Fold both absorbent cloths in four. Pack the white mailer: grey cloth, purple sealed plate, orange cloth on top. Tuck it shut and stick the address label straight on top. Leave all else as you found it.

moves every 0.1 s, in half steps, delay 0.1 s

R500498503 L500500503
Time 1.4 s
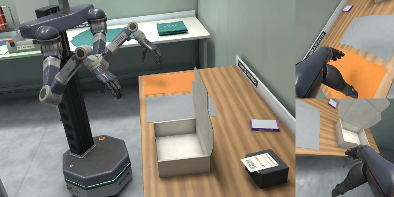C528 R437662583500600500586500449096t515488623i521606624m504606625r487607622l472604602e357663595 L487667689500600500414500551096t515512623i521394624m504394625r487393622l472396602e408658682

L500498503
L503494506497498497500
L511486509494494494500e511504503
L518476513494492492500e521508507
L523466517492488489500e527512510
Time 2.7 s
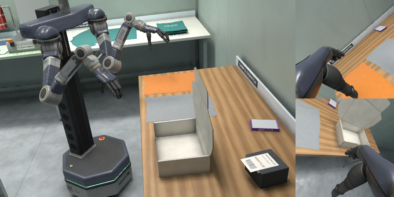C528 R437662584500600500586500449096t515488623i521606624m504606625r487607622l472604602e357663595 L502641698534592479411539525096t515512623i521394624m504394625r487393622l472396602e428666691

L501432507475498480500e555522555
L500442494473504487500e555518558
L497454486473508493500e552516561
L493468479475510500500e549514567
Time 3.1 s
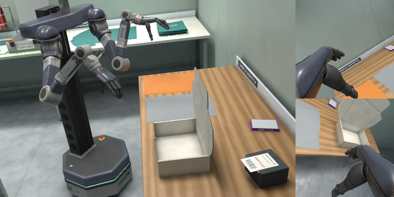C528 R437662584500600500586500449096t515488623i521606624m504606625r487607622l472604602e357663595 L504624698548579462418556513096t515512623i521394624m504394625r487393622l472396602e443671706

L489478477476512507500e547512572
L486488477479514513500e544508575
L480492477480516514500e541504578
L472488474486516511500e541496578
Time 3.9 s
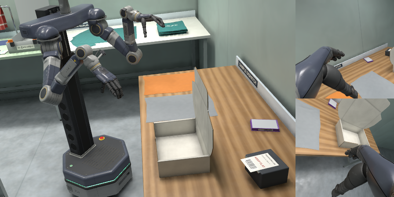C528 R437662584500600500586500449096t515488623i521606624m504606625r487607622l472604602e357663595 L493618686527574439414548520096t515512623i521394624m504394625r487393622l472396602e462668740

L465536490511510517500e522472585
L466546497517508517500e518470583
L467550501521508513500e515464578
L467552504525508509500e513460572
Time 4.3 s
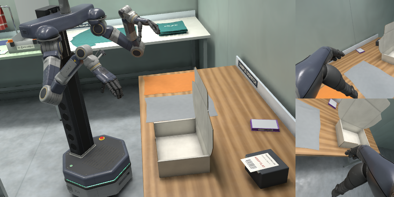C528 R437662584500600500586500449096t515488623i521606624m504606625r487607622l472604602e357663595 L485627684514583446411534530096t515512623i521394624m504394625r487393622l472396602e466661758

L469552508528510503500e510456566
L470552513531510500500e510454561
L472556520533510501500e506454554
L476556524531508503500e501458549
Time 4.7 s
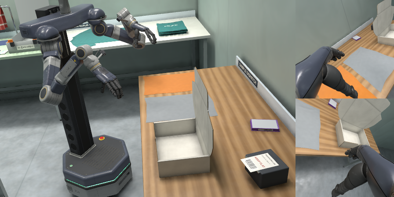C528 R437662584500600500586500449096t515488623i521606624m504606625r487607622l472604602e357663595 L479638686509592462413526541096t515512623i521394624m504394625r487393622l472396602e468654768

L479554530528506503500e499460547
L482550532527504504500e497464540
L484546532524502504500e496468535
L486542531520502506500e493470533
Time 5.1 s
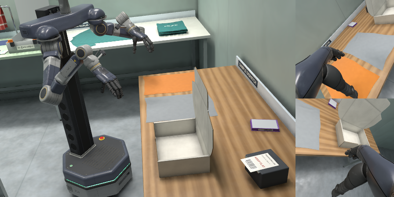C528 R437662584500600500586500449096t515488623i521606624m504606625r487607622l472604602e357663595 L475651693505598483414513550096t515512623i521394624m504394625r487393622l472396602e468646779

L486536528517500506500e494476525
L489526525514500506500e496480518
L491518520510500504500e496484516
L493512513507500501500e499490507
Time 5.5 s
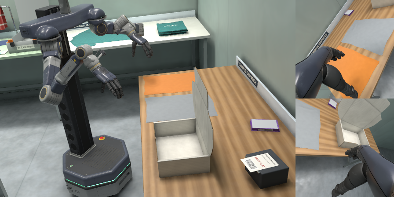C528 R437662584500600500586500449096t515488623i521606624m504606625r487607622l472604602e357663595 L472659700501600497414502551096t515512623i521394624m504394625r487393622l472396602e466639786

L496506507504500501500e500494503
hold
hold
hold
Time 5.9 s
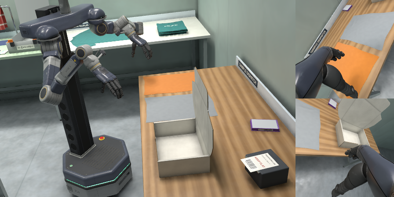C528 R437662584500600500586500449096t515488623i521606624m504606625r487607622l472604602e357663595 L471661701500600500414500551096t515512623i521394624m504394625r487393622l472396602e466638786

hold
hold
L496498501
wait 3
R483498537t500506501i500494501m500493500r500493500l500495503 Lt500494501i500506501m500507500r500507500l500505503
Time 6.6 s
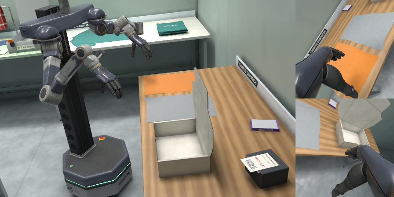C528 R437662584500600500586500449096t515488623i521606624m504606625r487607622l472604602e357663595 L471661701500600500414500551096t515512623i521394624m504394625r487393622l472396602e466638786

R469496571t500512501i500488501m500488500r500488500l500491505 Lt500489501i500512501m500512500r500512500l500509505
R464496583t500512501i500486501m500488500r500488500l501491504 Lt500488501i500514501m500512500r500512500l501509504
R464496583t500512500i500489500m500488500r500488500l501490504e493502501 Lt500488500i500511500m500512500r500512500l501510504
R466496582t500512500i500489500m500488500r500488500l500492503e482480482 Lt500488500i500511500m500512500r500512500l500508503
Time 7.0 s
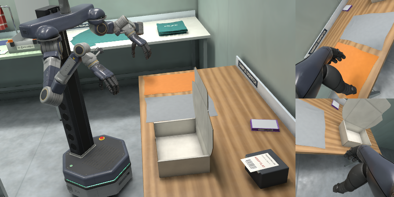C528 R431661598500600500586500449077t515500624i521591626m504594625r488594622l472595607e356665597 L471661701500600500414500551078t515500624i521408626m504406625r488406622l472405607e466638786

R465496581500500500500t500512500i500489500m500488500r500488500l500490502e477460469 Lt500488500i500511500m500512500r500512500l500510502
R464498583t500501500i500501500m500499500r500495500l500494500e483448463 L499498501t500498500i500499500m500501500r500506500l500506500
R466498576t500510500i500496500m500498500r500495500l500494500e493444465 Lt500490500i500504500m500502500r500505500l500506500
R479498547t500502500m500496500l500499500e500462477 Lt500498500m500504500l500501500
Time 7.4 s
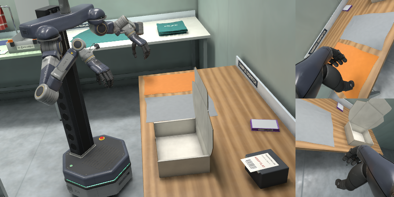C528 R424661616501600499586499449058t515510625i521584626m504584625r488582622l473583609e352655590 L471661701500600500414500551058t515489625i521416626m504416625r488419622l473416609e466639786

R491498517t500503500i500496500r500497500l500497500 Lt500497500i500504500r500503500l500503500
Rt500501500i500499500m500499500 Lt500499500i500501500m500501500
Rt501515498i500493499m500497499r500499500 Lt501485498i500507499m500503499
Rt500500499i500499500m500499500 Lt500500499i500501500m500501500 B500500501
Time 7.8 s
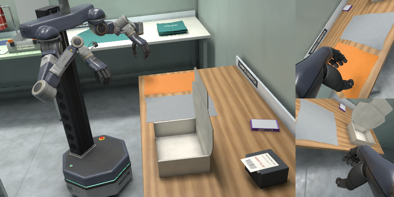C528 R422661619500600500586500449048t515516625i521579626m504580625r488578622l473580609e352654589 L471661701500600500414500551048t515484625i521421626m504420625r488422622l473420609e466639786

Rt500497500i500499500m500498500 Lt500503500i500501500m500502500 B504496507
Ri500502500 Lt499506501i500498500 B512490519
B522484533
B530478545
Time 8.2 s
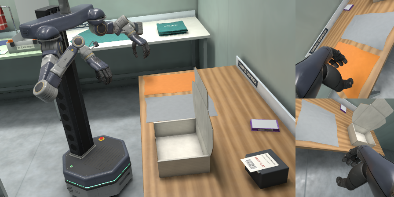C528 R425660619501600500587499451045t515517624i521577625m504577625r488578622l473580609e357654586 L472660702500600500413500549046t515483624i521423625m504423625r488422622l473420609e465639786

B536473556
B542470564
B546468570
B548466573
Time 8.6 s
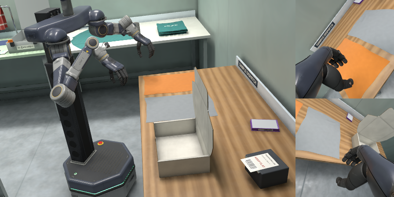C528 R452661612500600500595500468046t515516624i521577625m504577625r488578622l472580609e395654565 L482660703500600500405500531046t515484625i521423625m504423625r488422622l473420609e457639784

B548466574
B546467571
B543469566
B538473558
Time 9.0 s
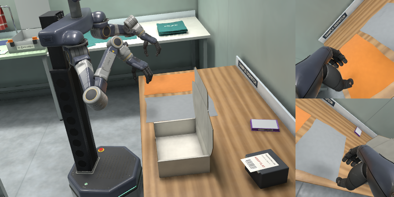C528 R483661611500600500599500490046t515516624i521577625m504577625r488578622l472580609e437654553 L492661706500600500400500510046t515484625i521423625m504423625r488422622l472420609e450639780

B531477549
B523482537
B515488524
B507495510
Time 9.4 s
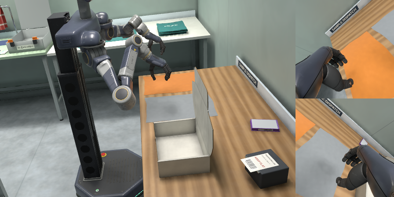C528 R500661614500600500600500503046t515516624i521577625m504577625r488578622l472580609e457654551 L498661709500600500400500497046t515484625i521423625m504423625r488422622l472420609e447639778

hold
hold
hold
hold
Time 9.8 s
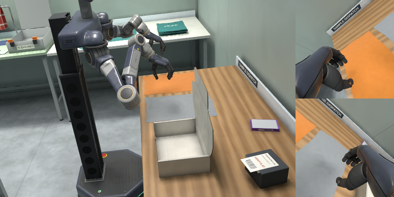C528 R502660615500600500600500504046t515516624i521577625m504577625r488578622l472580609e461654551 L497660710500600500400500495046t515484625i521423625m504423625r488422622l472420609e447639778

hold
hold
hold
hold
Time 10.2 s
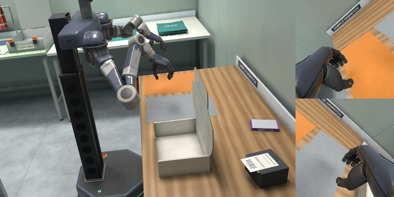C528 R503661615500600500600500504046t515516624i521577625m504577625r488578622l472580609e461654551 L498661710500600500400500495046t515484625i521423625m504423625r488422622l472420609e447639778

R510524487e470498482 L513524465
R523548475e443506472 L530548428
R531558466500502500500e439522482 L536556411500502500500
R530558468e445532493 L534556412
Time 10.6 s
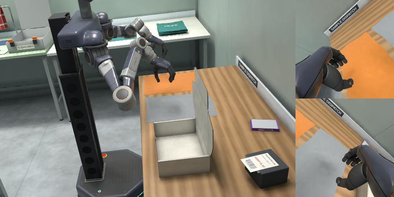C528 R505666613500600500600500504046t515516624i521577625m504577625r488578622l472580609e455654548 L501666703500600500400500495046t515484625i521423625m504423625r488422622l472420609e455640774

R527556470 L531556415
R526554472500502500500e452540508 L530556417500502497500
R526554472e456538513 L533556417
R527556470e462530510 L533556417499502499500
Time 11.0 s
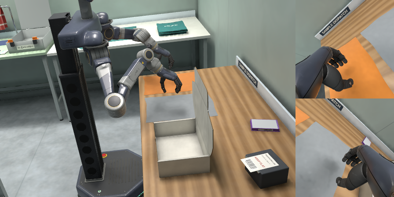C528 R512680605499600500600501503046t515516624i521577625m504577625r488578622l472580609e441663548 L510680681500600500400500497046t515484625i521423625m504423625r488422622l472420609e474645755

R528556469499502499500e467522507 L533556417
R527556470e473518507 L533554417500502500500
R524556473e476516507 L531554421
R523554477501502499500e480514508 L527556431499502499500
